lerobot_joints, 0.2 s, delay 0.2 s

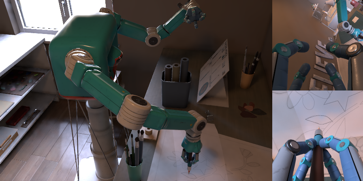R joints 67 59 -91 79 87 -63 95, 494 -383 119, -1 -6 -100, 51 -86 5, 11, tips 0 -11 124, 13 0 123, 0 13 123, -12 0 124. L joints 55 20 12 79 -77 91 -151, 530 143 547, -1 -100 -1, -96 1 -27, 39, tips 0 26 123, 26 0 123, 0 -27 123, -27 0 124. Torso joints 545. Base. Camera 352 -1133 1031, -9 81 -59, 100 8 -4
{"right_j1.pos": 66.9, "right_j2.pos": 59.0, "right_j3.pos": -90.5, "right_j4.pos": 79.4, "right_j5.pos": 87.4, "right_j6.pos": -63.2, "right_j7.pos": 94.7, "right_grip.pos": 9, "right_thumb_x.pos": 0.0, "right_thumb_y.pos": -11.5, "right_thumb_z.pos": 124.0, "right_index_x.pos": 13.0, "right_index_y.pos": 0.0, "right_index_z.pos": 122.7, "right_middle_x.pos": 0.0, "right_middle_y.pos": 13.3, "right_middle_z.pos": 123.3, "right_ring_x.pos": -11.9, "right_ring_y.pos": 0.0, "right_ring_z.pos": 123.6, "left_j1.pos": 54.7, "left_j2.pos": 20.2, "left_j3.pos": 12.2, "left_j4.pos": 78.6, "left_j5.pos": -76.8, "left_j6.pos": 91.1, "left_j7.pos": -150.8, "left_grip.pos": 31, "left_thumb_x.pos": 0.0, "left_thumb_y.pos": 26.3, "left_thumb_z.pos": 123.3, "left_index_x.pos": 26.4, "left_index_y.pos": 0.0, "left_index_z.pos": 123.2, "left_middle_x.pos": 0.0, "left_middle_y.pos": -26.5, "left_middle_z.pos": 123.1, "left_ring_x.pos": -27.1, "left_ring_y.pos": 0.0, "left_ring_z.pos": 123.6, "t1.pos": 544.6, "forward.pos": 0.0, "left.pos": 0.0, "turn_left.pos": 0.0}

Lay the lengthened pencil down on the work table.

{"right_j1.pos": 71.0, "right_j2.pos": 56.0, "right_j3.pos": -96.4, "right_j4.pos": 86.2, "right_j5.pos": 85.2, "right_j6.pos": -72.3, "right_j7.pos": 86.0, "right_grip.pos": 0, "right_thumb_x.pos": -1.0, "right_thumb_y.pos": 8.0, "right_thumb_z.pos": 112.1, "right_index_x.pos": -9.4, "right_index_y.pos": 1.0, "right_index_z.pos": 109.2, "right_middle_x.pos": -3.0, "right_middle_y.pos": -12.7, "right_middle_z.pos": 106.3, "right_ring_x.pos": 14.1, "right_ring_y.pos": 1.0, "right_ring_z.pos": 105.5, "left_j1.pos": 54.7, "left_j2.pos": 20.1, "left_j3.pos": 12.1, "left_j4.pos": 78.6, "left_j5.pos": -76.9, "left_j6.pos": 91.1, "left_j7.pos": -150.8, "left_grip.pos": 31, "left_thumb_x.pos": 0.0, "left_thumb_y.pos": 26.9, "left_thumb_z.pos": 122.8, "left_index_x.pos": 26.1, "left_index_y.pos": 0.0, "left_index_z.pos": 123.4, "left_middle_x.pos": 0.0, "left_middle_y.pos": -27.3, "left_middle_z.pos": 123.1, "left_ring_x.pos": -27.0, "left_ring_y.pos": 0.0, "left_ring_z.pos": 123.6, "t1.pos": 544.6, "forward.pos": 0.0, "left.pos": 0.0, "turn_left.pos": 0.0}
